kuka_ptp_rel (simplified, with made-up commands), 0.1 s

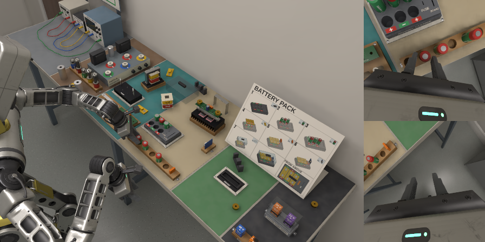R joints 47 62 -30 126 -116 103 52, 429 -300 152, 42 -5 -90, -12 -99 0, 40. L joints 59 19 -62 96 -139 90 47, 528 38 48, 44 -11 -89, -25 -97 0, 35. Torso joints 393. Base. Camera 318 -967 1186, 27 64 -71, 92 -39 1

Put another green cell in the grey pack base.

L: PTP_REL {A1 0.07, A2 -0.02, A3 0.02, A4 0.00, A5 0.07, A6 0.08, A7 -0.01}
L: GRIP(0.3)
